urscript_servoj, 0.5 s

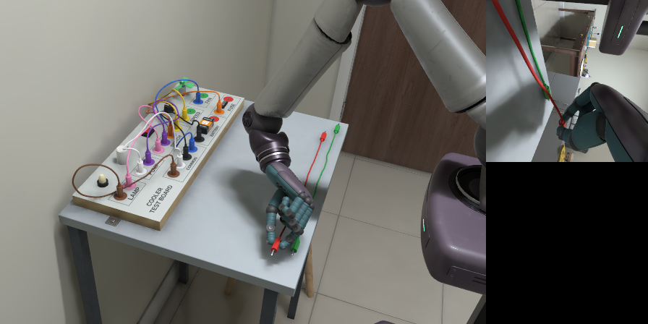R joints 4 51 0 103 44 82 133, 391 147 866, 8 82 -56, -99 11 2, 1, tips 15 34 124, 16 57 125, 7 44 65, -10 42 58, -21 41 52. Torso joints 670. Base. Camera 288 787 1534, 22 -76 -61, -94 -32 7
servoj([0.0674, 0.8850, 0.0006, 1.7966, 0.7689, 1.4334, 2.3213])
rq_move(252)
set_thumb([0.015, 0.034, 0.124])
set_index([0.016, 0.057, 0.125])
set_middle([0.007, 0.044, 0.065])
set_ring([-0.010, 0.042, 0.058])
set_little([-0.021, 0.041, 0.052])
set_torso([0.670])
set_base([0.000, 0.000, 0.0000])

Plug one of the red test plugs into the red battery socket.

servoj([-0.0994, 0.7198, -0.1429, 1.5230, 0.3987, 1.6705, 2.7211])
rq_move(253)
set_thumb([0.015, 0.043, 0.122])
set_index([0.017, 0.048, 0.122])
set_middle([0.007, 0.045, 0.064])
set_ring([-0.010, 0.042, 0.057])
set_little([-0.021, 0.042, 0.051])
